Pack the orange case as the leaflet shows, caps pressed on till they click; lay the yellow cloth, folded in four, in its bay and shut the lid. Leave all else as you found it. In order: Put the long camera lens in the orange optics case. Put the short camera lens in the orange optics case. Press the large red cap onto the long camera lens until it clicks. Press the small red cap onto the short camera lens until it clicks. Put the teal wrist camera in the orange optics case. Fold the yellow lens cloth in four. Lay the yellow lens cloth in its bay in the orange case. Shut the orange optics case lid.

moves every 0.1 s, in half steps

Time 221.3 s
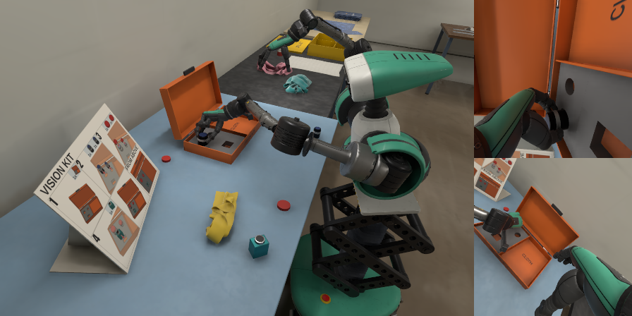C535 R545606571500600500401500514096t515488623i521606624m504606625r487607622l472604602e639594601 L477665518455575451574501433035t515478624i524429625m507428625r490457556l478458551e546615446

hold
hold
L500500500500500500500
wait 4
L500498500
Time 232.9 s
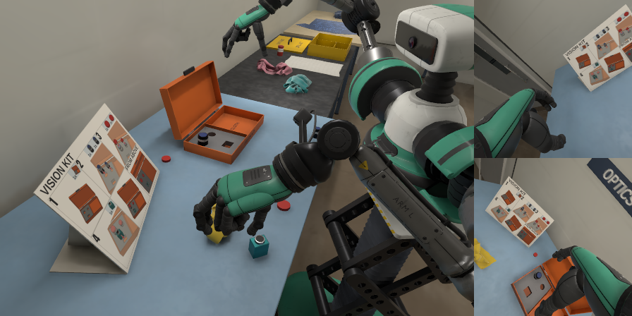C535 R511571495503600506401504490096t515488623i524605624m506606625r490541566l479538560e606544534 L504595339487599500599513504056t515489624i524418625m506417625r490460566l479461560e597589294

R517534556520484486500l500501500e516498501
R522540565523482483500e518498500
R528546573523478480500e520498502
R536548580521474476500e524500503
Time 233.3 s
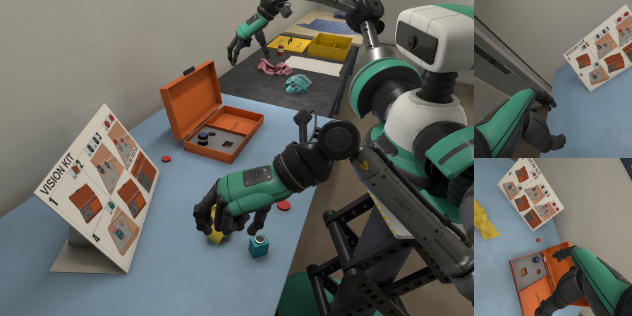C535 R516579509513597523404518478096t515488623i524605624m506606625r490541566l479539560e610544534 L504595339487599500599513504056t515489624i524418625m506417625r490460566l479461560e597589294

R544550585520470475500e526500501
R553554590520466472500e530502500
R562556593517464469500e531504501
R569560594511462470500e533506502
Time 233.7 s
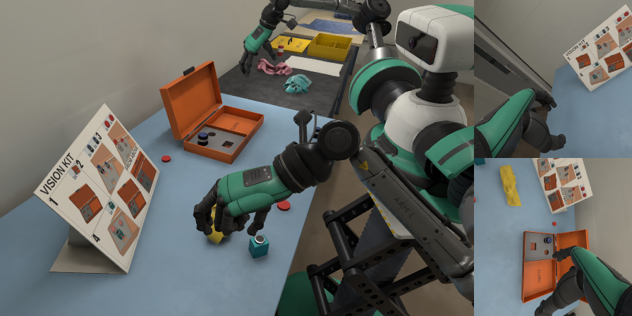C535 R527591529524588540418540460096t515488623i524605624m506606625r490541566l479539560e616545535 L505596339487599500599513505056t515489624i524418625m506417625r490460566l479461560e597589294

R576562592505460467500e536506502
R583564587501456469500e536508502
R589566580494454471500e538512502
R593568570489454474500e538514502
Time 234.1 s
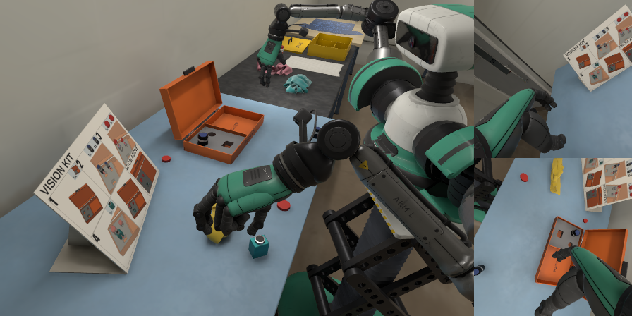C535 R545605549528583549445556438096t515488623i524605624m506606625r490541566l479539560e624548536 L504595339486599500599513504056t515489624i524418625m506417625r490460566l479461560e597589294

R596570561484454475500e537518504
R598572550479454479500e537520504
R597574538474456484500
R594572527470456489500
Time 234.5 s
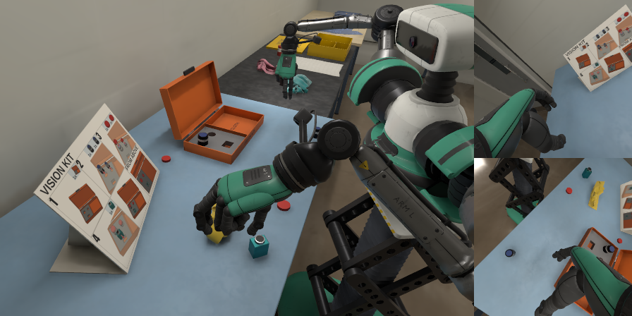C535 R565621560524586545477550417096t515488623i524605624m506606625r490541566l479539560e633552536 L504595339487599500599513504056t515489624i524418625m506417625r490460566l479461560e597589294

R589570515467458492500
R584570505466462496500
R578566497467464500500e528528501
R569560489468466503500e530528500
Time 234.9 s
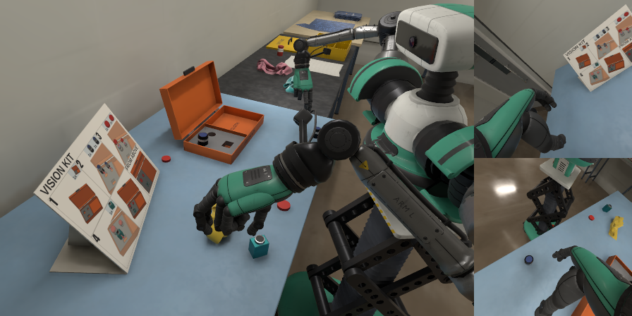C535 R581634562516594532502532405096t515488623i524605624m506606625r490541566l479539560e640557536 L504595339487599500599513504056t515489624i524418625m506417625r490460566l479461560e597589294

R561556482468470506500e524526500
R554550479472476507500e521522500
R544542478475480507500e520520499
R537534479476482508500
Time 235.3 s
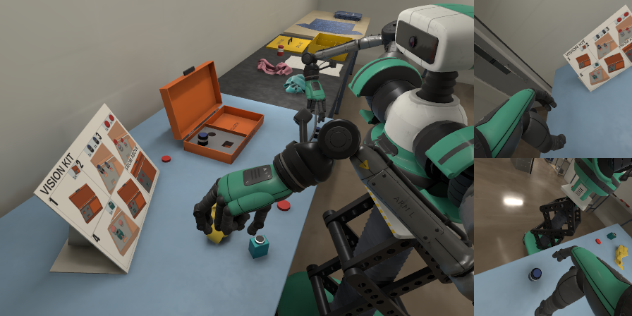C535 R595648556505599511523510403096t515488623i524605624m506606625r490541566l479539560e645562536 L505595339486599500599514504056t515489624i524418625m506417625r490460566l479461560e597589294

R529526483481486507500
R520520486488490505500
R514512491492494503500
R507504495
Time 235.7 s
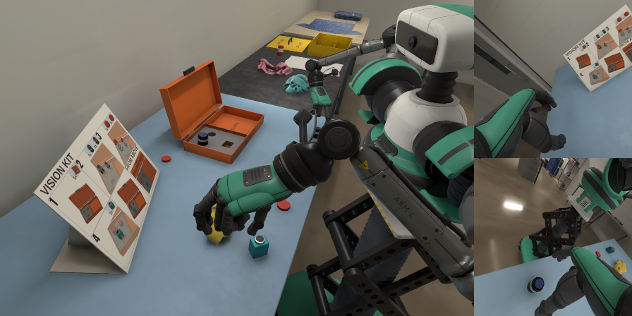C535 R599652553501600501530501405096t515488623i524605624m506606625r490541566l479539560e647564536 L505595339487599500599513505056t515489624i524418625m506417625r490460566l479461560e597589294

hold
hold
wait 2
R499534507t500503501i500494501m500497500
R499566513t500505501i500492501m500495500
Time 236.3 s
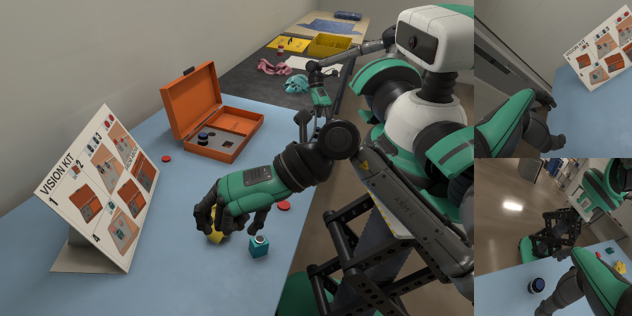C535 R600655553500600500530500405096t515488623i524604625m506606625r490541566l479539560e646565537 L505595339486599500599514504056t515489624i524418625m506417625r490460566l479461560e597589294

R499566513i500493501
R499546510t500505501i500495500m500495500
R499522504t500506500i500495500m500495500
Rt500506500m500495500
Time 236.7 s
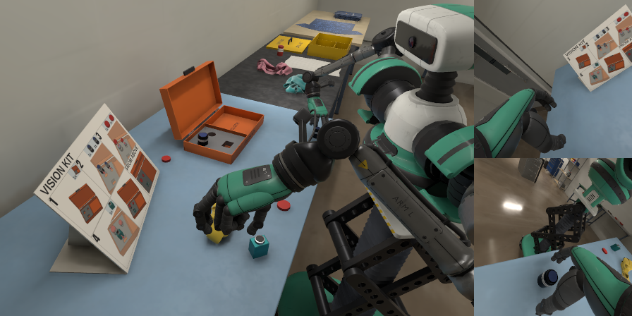C535 R599666556501600500530500405087t515495624i524595626m506599625r490541566l479539560e641569540 L504595339487599500599513504056t515489624i524418625m506417625r490460566l479461560e597589294

Ri500496500m500495500
Rt500505500i500495500m500495500
Rt500505500m500495500
Rt500506500i500495500m500495500
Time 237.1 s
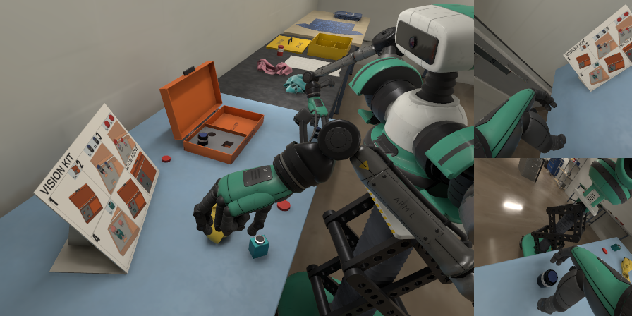C535 R599666555500600500530500405077t515500624i524590625m506594625r490541566l479539560e641569540 L505595339486599500599514505056t515489624i524418625m506417625r490460566l479461560e597589294

R500500500499498501500t500505500i500495500m500495500
Rt500505500i500495500m500495500
R500500500500500500500t500505500i500495500m500495500
Rt500505500i500495500m500495500
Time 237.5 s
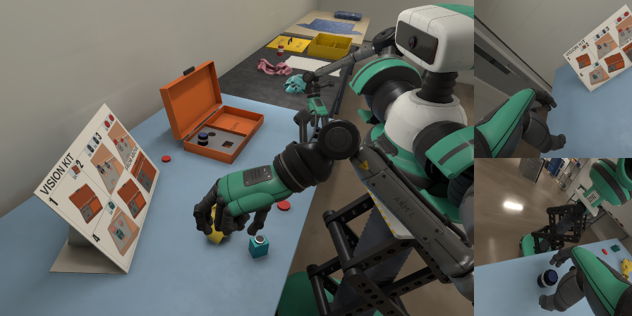C535 R599666555500600500531500405063t515507624i524584625m506587625r490541566l479539560e641569540 L505595339486599500599514505056t515489624i524418625m506417625r490460566l479461560e597589294

Rt500505500i500495500m500495500
Rt500505500i500495500m500495500
Rt500504500i500495500m500495500
Rt500504500i500495500m500495500
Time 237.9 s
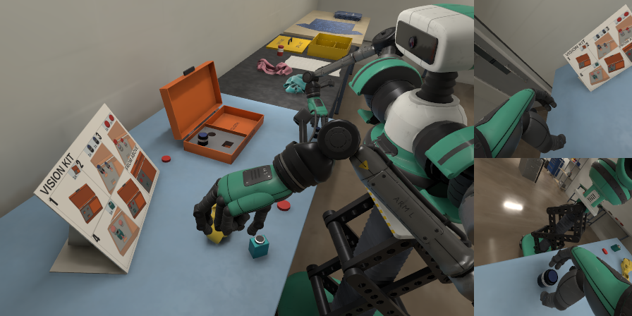C535 R599666556500600500531500405051t515513624i524577625m506581625r490541566l479539560e641569540 L505595339486599500599514504056t515489624i524418625m506417625r490460566l479461560e597589294

Rt500504500i500495500m500495500
Rt500504500i500495500m501495500
Rt500504500i500495500m501495500
Rt500504500i500495500m500495500
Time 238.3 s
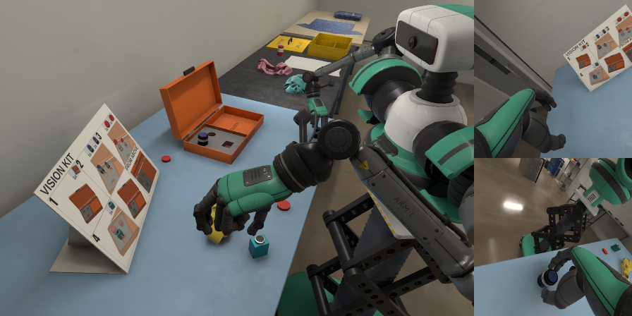C535 R599666556500600500531500405041t515517624i524571626m507575625r490541566l479539560e641569540 L505595339486599500599514505056t515489624i524418625m506417625r490460566l479461560e597589294

Rt500504500i500495500m500495500
Rt500504500i500494500m500495500
Rt500504500i500494500m500495500
Rt500504500i500494500m500495500
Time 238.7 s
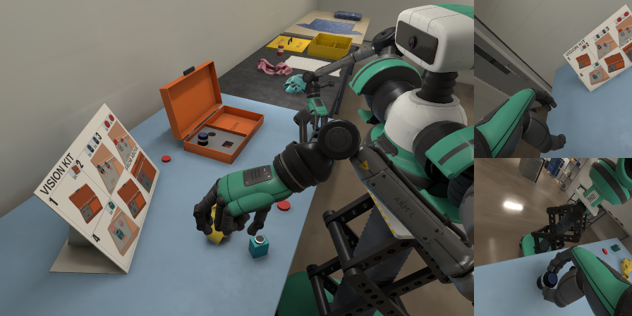C535 R599666555500600500531500405032t515521624i524566626m506570625r490541566l479539560e641569540 L505595339486599500599514505056t515489624i524418625m506417625r490460566l479461560e597589294

Rt499500500i500499500m500495500
R500482500m500495500
R500456500t500502500i500497499m500499500
R490432499500506500500t502517496i499490497m500495497r500500498l500500498
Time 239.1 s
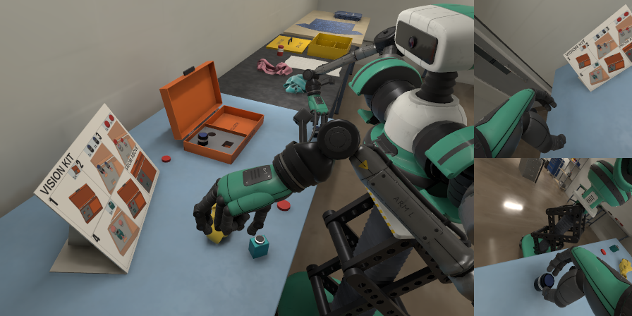C535 R599661556500600500531500405027t515522625i524564626m506564625r490541566l479539560e643568539 L504595339487599500599513505056t515489624i524418625m506417625r490460566l479461560e597589294

R474418496500514500500t503528492i498484495m499490495r500500497
R454430491500522500500t500502500i500499500m500497500r500499500l500499500
R434458490501530499500t499496503i501501502m500499502r500500501l500500501
R423484487500536500500t498492504i501502503m500501503
